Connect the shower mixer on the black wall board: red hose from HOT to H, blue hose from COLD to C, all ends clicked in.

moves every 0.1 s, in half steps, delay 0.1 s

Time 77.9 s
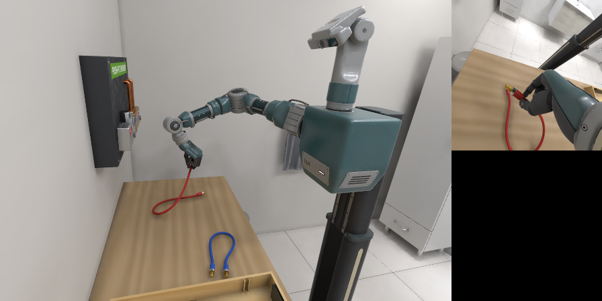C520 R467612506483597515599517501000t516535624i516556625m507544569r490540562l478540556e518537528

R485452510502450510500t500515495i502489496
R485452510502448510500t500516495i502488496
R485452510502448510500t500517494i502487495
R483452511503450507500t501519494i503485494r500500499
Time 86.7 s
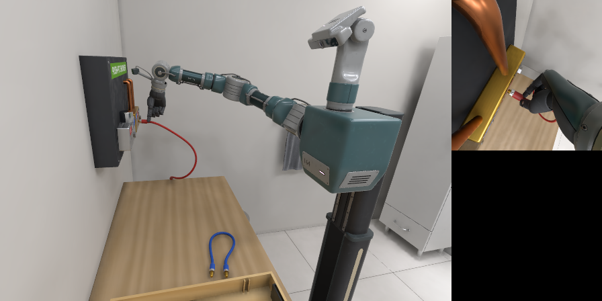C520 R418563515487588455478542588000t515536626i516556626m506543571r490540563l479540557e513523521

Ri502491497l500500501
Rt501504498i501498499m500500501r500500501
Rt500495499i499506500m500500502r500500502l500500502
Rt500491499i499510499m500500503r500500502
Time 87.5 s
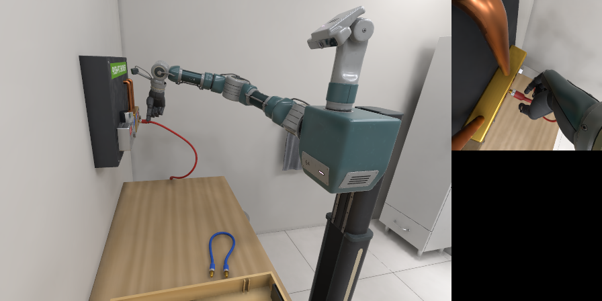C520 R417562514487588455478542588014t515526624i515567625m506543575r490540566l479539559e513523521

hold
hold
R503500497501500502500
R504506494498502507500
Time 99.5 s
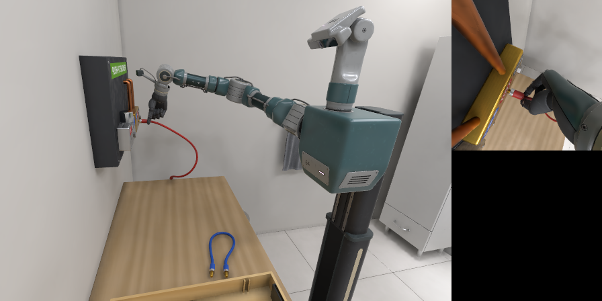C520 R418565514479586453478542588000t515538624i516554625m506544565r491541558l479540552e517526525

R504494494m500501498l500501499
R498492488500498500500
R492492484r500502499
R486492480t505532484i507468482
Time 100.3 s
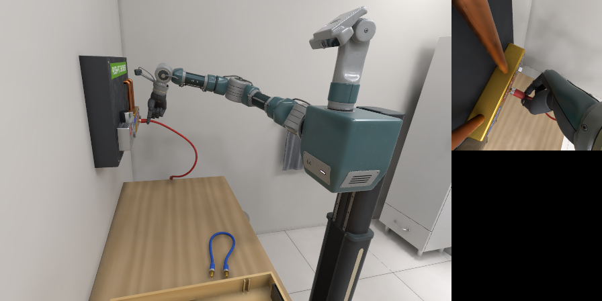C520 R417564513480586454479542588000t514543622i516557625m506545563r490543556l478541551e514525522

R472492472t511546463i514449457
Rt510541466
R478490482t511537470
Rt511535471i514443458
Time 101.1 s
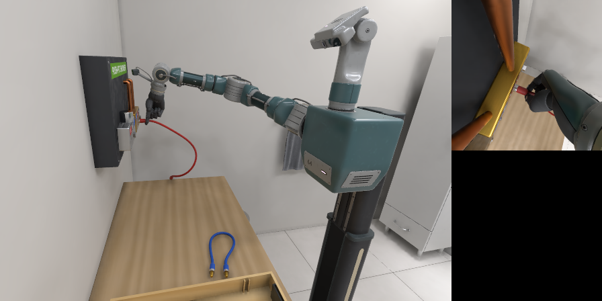C520 R416564510480586454480543588000t512554618i515563625m506545562r490543556l478541551e512525520

R486492490
R490494495
R495496498t511534471
R497496499
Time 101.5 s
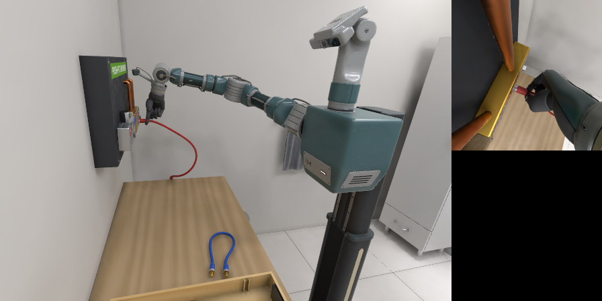C520 R416564511480586454479542588000t512554618i515563625m506545562r490543556l478541551e513525521

R502496499
R506496500
R509496501i514444459
R511496500
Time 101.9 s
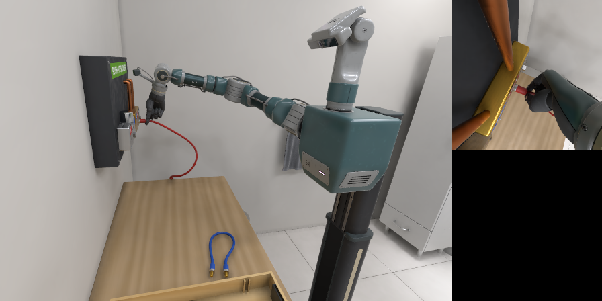C520 R416564511480586453477542588000t513554617i515562624m506545562r490543556l478541551e515526524

R513496501
Rt510533472
hold
hold
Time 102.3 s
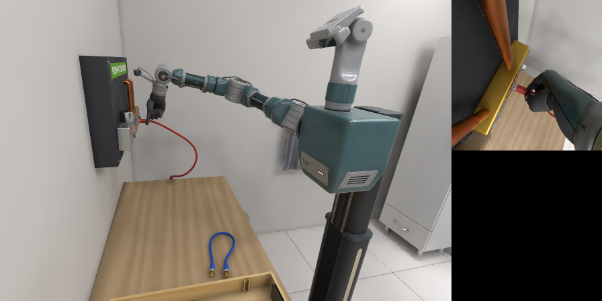C520 R417564511480586453476542588000t513554617i516561624m506545562r490543556l478541551e516526525

Rt509529477i512449466m500499501r500499501
R512496504t505508494i506468486m500498504r500498503l500500503
R514496503t502480505i500497499m500500506r500499505l501498507
R514496503t501471506i499510501m500499507r500499506l500499505
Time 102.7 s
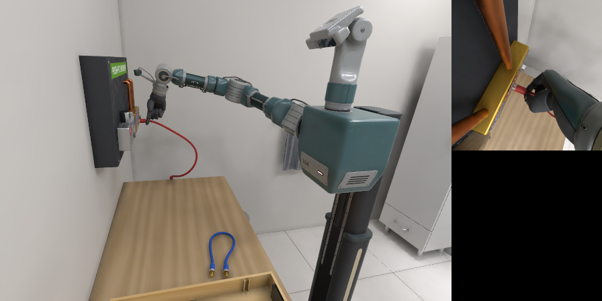C520 R417564511480586453476542588000t514551618i516559624m506544565r490542558l478541553e516526525

R516494503t501471505i499514501
R513492501500502500500t500484503i499513501m500500502l500500502
R508490505497504499500t500495501i500503500m500500502r500500502
R509482512496508500500t500501500i500499500m500500502r500500502
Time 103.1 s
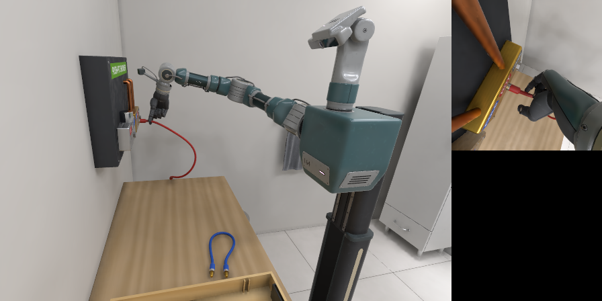C520 R420563513479586453478543588021t515522624i515572625m506544570r490541563l478540558e518526526

R519472527493514498500m500500504r500500502l500500501
R528468541490520497500m500500502
R537482559486528497500m500500502r500499501
R542506572482534496500r500499501l501499501
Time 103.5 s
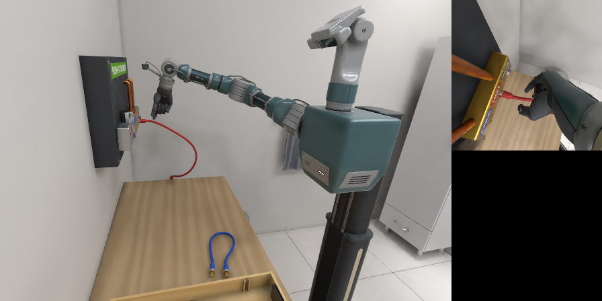C520 R424558521473582450492550586019t515523624i515571625m506543574r490541565l478540559e521527529

R543536574480542497500
R541564564477546496500
R540578549474546495500
R538582539472546493500
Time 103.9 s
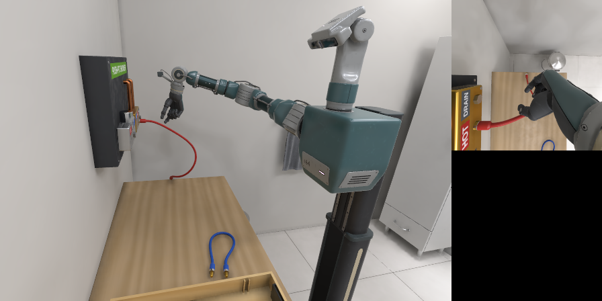C520 R431567535460575448517562576019t515523624i515571625m506543574r490540566l479539560e528532534

R538582533472544493500
R536582527472544493500
R534584523474546493500
R534584521474544493500
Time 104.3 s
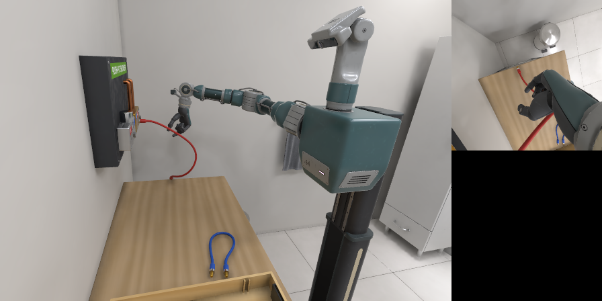C520 R439588543444566450546575547019t515523624i515571625m506543574r490540566l479539560e537540539

R533586520472544493500
R532588518471544492500
R533592513471544492500
R530596512471544492500
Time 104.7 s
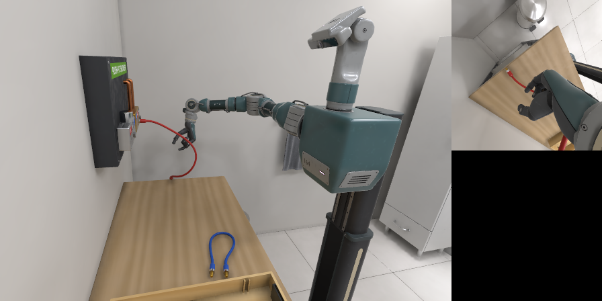C520 R444608547432559457561579512019t515523624i515571625m506543574r490540566l479539560e541543541

R530598510473542491500
R524598508475538490500
R518590504478532491500e460512485
R508576499483524494500
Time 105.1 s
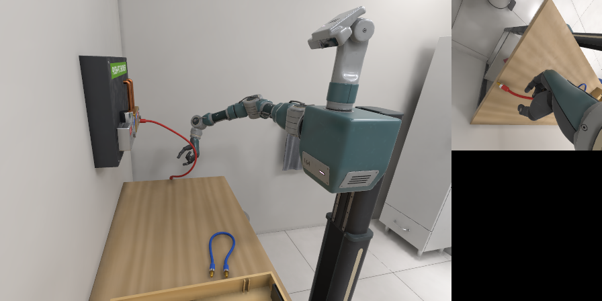C520 R449627549425557466565574482019t515523624i515571625m506543574r490540566l479539560e539545540

R496556495488518496500
R492544490490514497500
R495522491
hold
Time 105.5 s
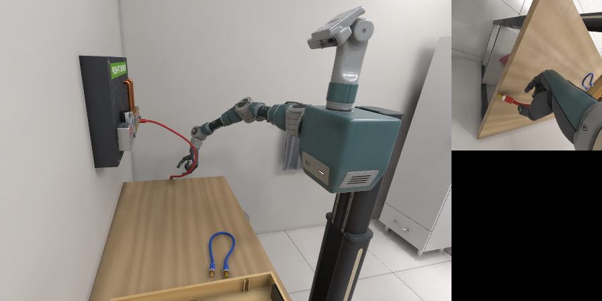C520 R447640549423556471564570467019t515523624i515571625m506543574r490540566l479539560e530549536

hold
hold
hold
R502496495
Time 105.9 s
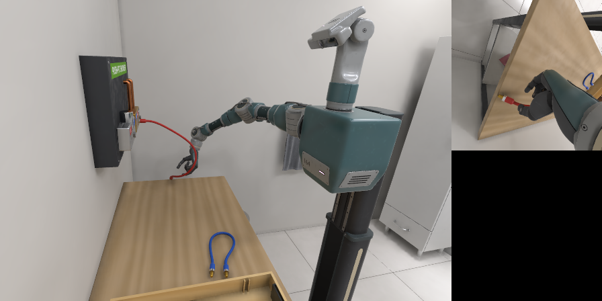C520 R447640549423556471563570467019t515523624i515571625m506543574r490540566l479539560e530550536

R502494495
hold
hold
R503498497499500498500
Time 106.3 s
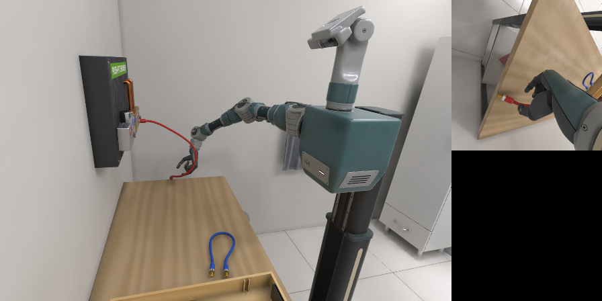C520 R447639548423556470563570467019t515523624i515571625m506543574r490540566l479539560e530549536

hold
R500500494
R491506488502502499500
R484510485504504499500
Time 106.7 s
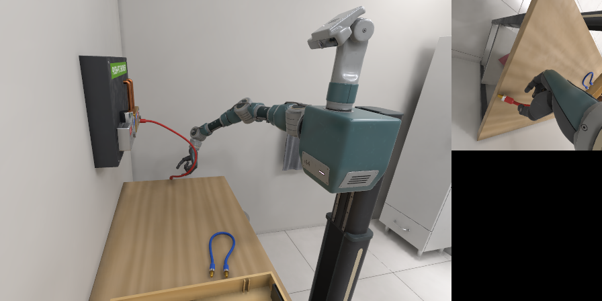C520 R447640548423557470564569466019t515523624i515571625m506543574r490540566l479539560e529550535

R478514481506504498500
R476516481506504498500
R475518484504504499500
R478516487
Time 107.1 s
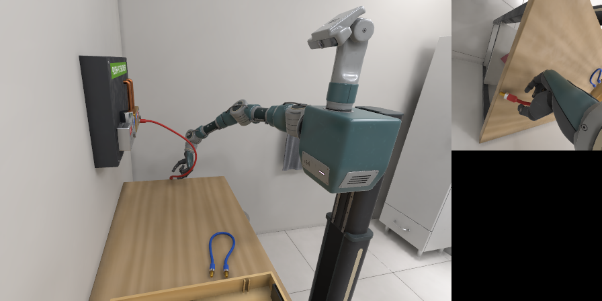C520 R440645544423559475564569467019t515523624i515571625m506543574r490540566l479539560e522553531

R481514488502502499500
R486510490
R490506491500500500500
R495502493
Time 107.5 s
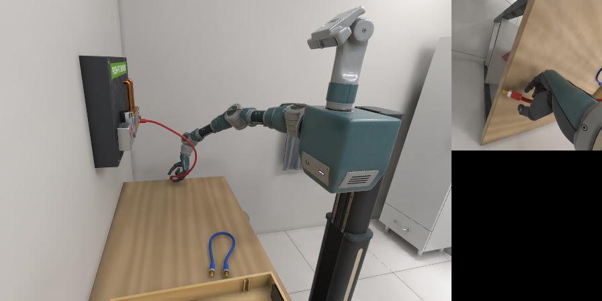C520 R436648543424560476565569467019t515523624i515571625m506543574r490540566l479539560e518557526

hold
hold
hold
R504498499t500504500i500496500
R504498500
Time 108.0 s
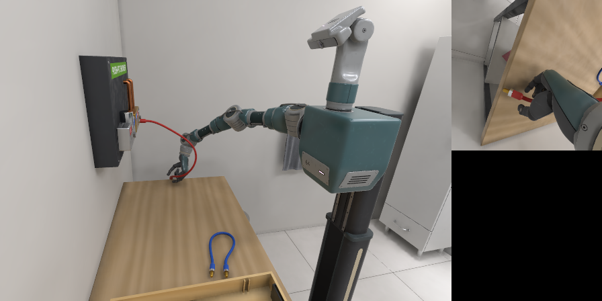C520 R435648543424560476564569467017t515524624i515570625m506543574r490540566l479539560e517558526

R504498499i500496500
Rt500503500i500496500
Rt500503500i500496500
Rt500503500i500496500
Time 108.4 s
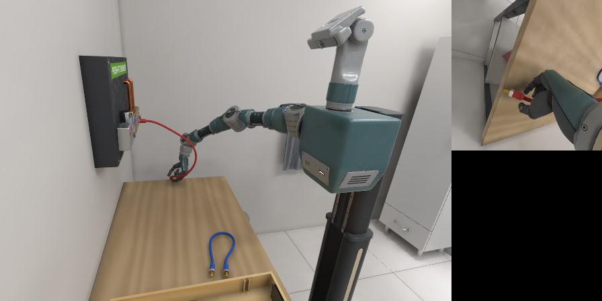C520 R435648543424560476564569467011t516528624i516565625m506543574r490540566l479539560e517558525

Rt499503500i500496500
Rt499503500i500496500
Rt499503500i500495500
Rt500504500i500495500
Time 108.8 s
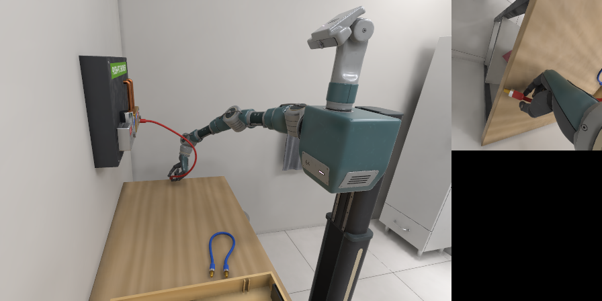C520 R435648543424560476564569467004t515532624i516560625m506543574r490540566l479539560e517558525

Rt500504500i500495500
Rt500504500i500495500
Rt500504500i501495500
Rt500504500i500499500
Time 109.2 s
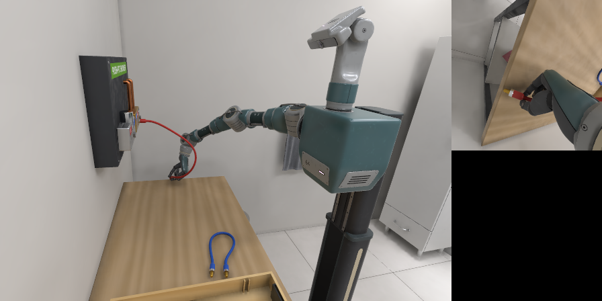C520 R435648543424560476564569467000t515535624i516556626m506543574r490540566l479539560e517558525

Rt500506500
Rt502518493i504479492m500500498r500500499l500500499
Rt504529486i507467484m500500497r500500497l500500497
Rt504529486i507466483m500500497l501500497
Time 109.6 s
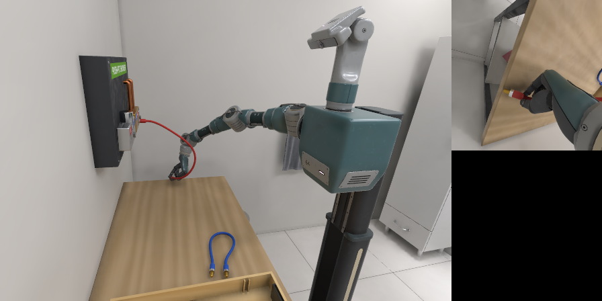C520 R435648543424560476564569467000t515537625i516555626m506543573r490540565l479539559e517558525

Rm500500497r500500497
Ri506470485m500500497r500500497l501501497
Rm500500497
R505494496m500500497r500500497l500500498
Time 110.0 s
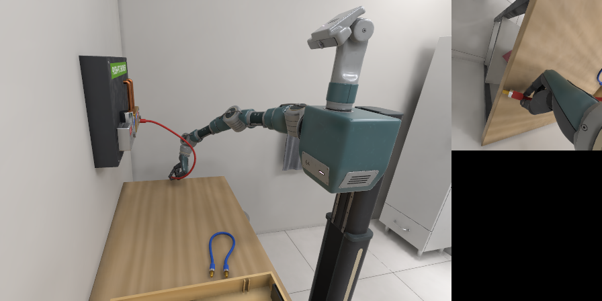C520 R435648543424560476564569467000t515537624i516553626m506543569r490540561l479539555e517558525

R504480494495498504500i506470484m500500497r500500497l500500498
R505462492490498508500m500500497l500500498
R506446481483498513500m500500497r500501498l500501498
R506436466477496517500
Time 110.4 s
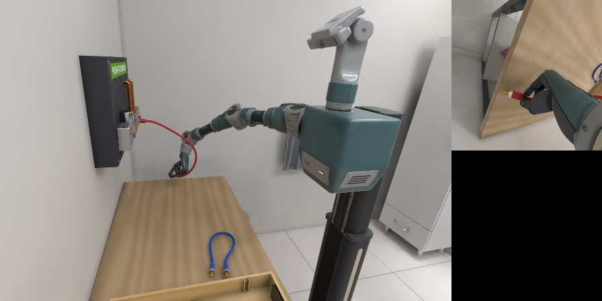C520 R435643542422555472562569464000t515537624i517553626m507543565r491540558l479540553e519556527

R506432448470494522500m500501498r499501499l500501499
R508432435463494527500t504532485i507467482r499501499l500501499
R509434426457494529500t505537480i508462477m500501499
R507440423454494530500t506542476i509458472r500501499l500501499
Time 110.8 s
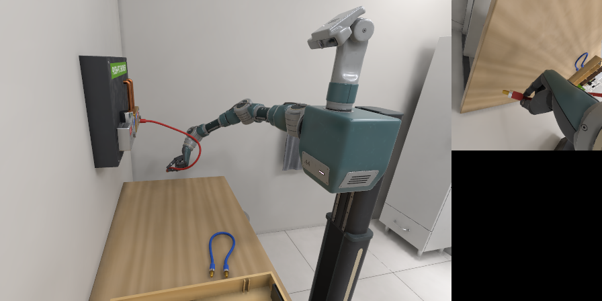C520 R436626528415528456550568446000t515538624i516552626m506544563r490541557l478541551e531550536

R507446423453494528500t507546471i511454466r500501499
R510450424453496528500t509549466i513451460r500502499
R510452426451498529500t510551460i514448453
R510454426451498529500
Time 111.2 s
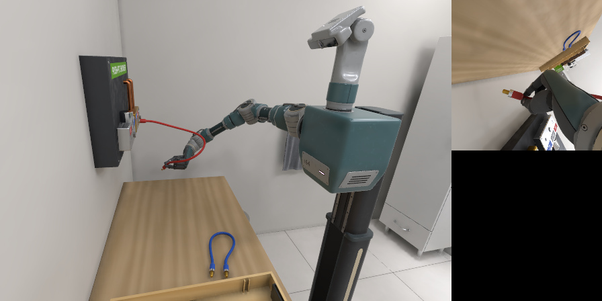C520 R437615513413497450540556428000t514541623i516553626m506545563r490543556l478542551e534551538

R509456426452498527500t510549462i514447454
R509456426452498527500
R510454426450500527500
R510454426450502527500
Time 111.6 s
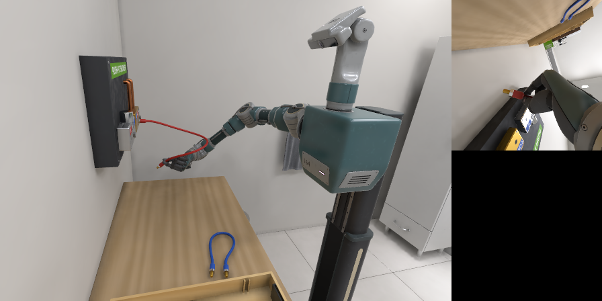C520 R439604498418463457531534411000t514544622i516554625m507545563r490543556l478542551e533555536

R511454427452504527500e475530479
R510454426452504527500i514446454e469534473
R512450423450506527500e467538470
R513450420452506527500
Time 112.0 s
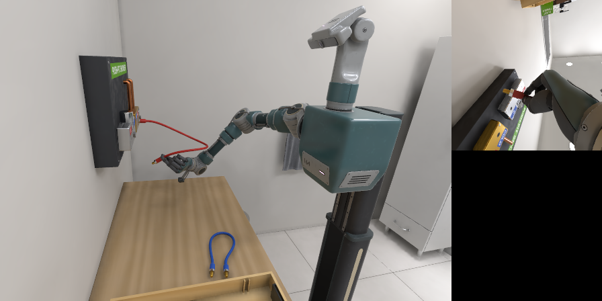C520 R441593483427435479525504403000t514544622i516555625m507545563r490543556l478542551e528561532

R512444419453506528500
R512440419453508528500t511546463
R511438417454508526500
R511436417458508524500e457540443
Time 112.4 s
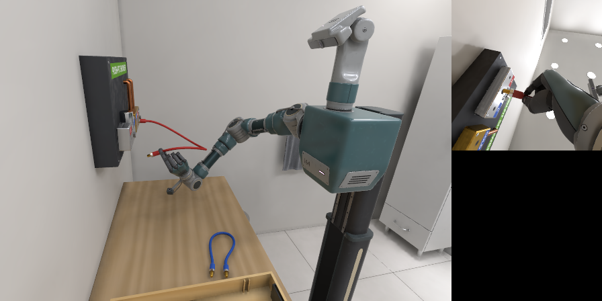C520 R443580467441420510521473406000t514544622i516555625m507545563r490543556l478542551e521571524

R510440424464508522500i514446455e457530443
R506446436471508519500
R499458451480506514500i514446455
R493470464486504509500t510544466i513447458
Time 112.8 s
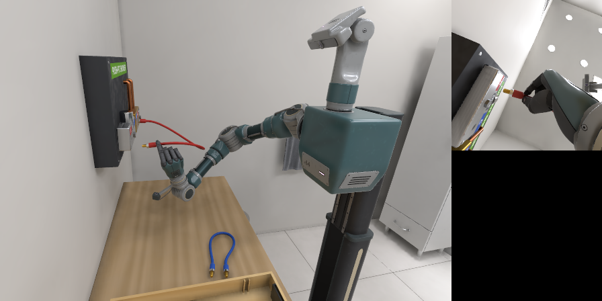C520 R445568453455417534521453414000t514544622i516555625m507545563r490543556l478542551e512578512

R495484481493502505500t508539473i511451466m500501498r500501499l500500499
R500494494t507533480i510457474r500501498l500501498
Rt505527486i507463481m500501498
Rt504523489i506469485l500501500
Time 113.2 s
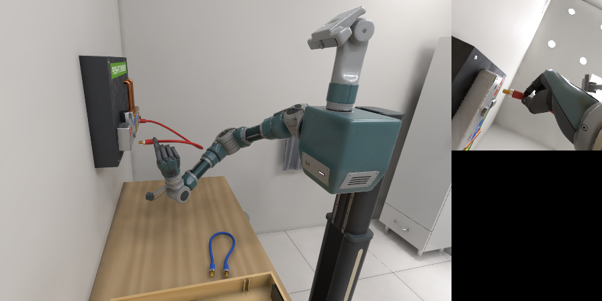C520 R444565450458418539521450416000t514541623i516553626m507546561r490544554l478543549e509580507

Rt504525488i506469484m500500501r499500500l500500501
Rt504527488r500500501
Rl501499501
R501500497
